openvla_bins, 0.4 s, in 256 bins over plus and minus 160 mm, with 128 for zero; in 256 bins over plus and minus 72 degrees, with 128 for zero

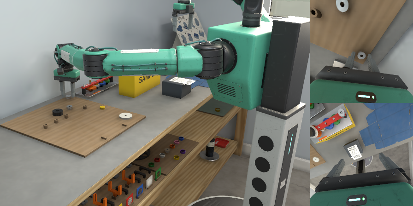R 140 -379 1765, -3 93 38, 69 -26 68, 110. L -412 -42 1672, -3 92 39, -97 -11 20, 38. Base. Camera 1496, 3 -93 -38

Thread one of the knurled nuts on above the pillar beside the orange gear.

128 128 128 128 128 128 255 127 133 130 128 128 128 89 128 128 128
